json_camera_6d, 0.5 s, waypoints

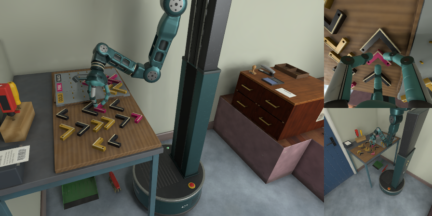R -310 -27 1042, -8 92 39, 9 -38 92, 30, tips 0 -23 153, 20 12 152, -20 12 153. Base. Camera 1487, 6 -83 -55
{"arm": {"position": [-0.310, -0.027, 1.042], "rotation": [-0.993, -0.110, 0.049, 0.088, -0.381, 0.920], "gripper": 0.030, "thumb": [0.000, -0.023, 0.153], "index": [0.020, 0.012, 0.152], "middle": [-0.020, 0.012, 0.153]}, "base": [0.000, 0.000, 0.000]}

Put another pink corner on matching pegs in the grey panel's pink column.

{"arm": {"position": [-0.312, -0.023, 1.042], "rotation": [-0.993, -0.109, 0.050, 0.091, -0.411, 0.907], "gripper": 0.030, "thumb": [0.000, -0.023, 0.153], "index": [0.020, 0.012, 0.152], "middle": [-0.020, 0.012, 0.153]}, "base": [0.000, 0.000, 0.000]}
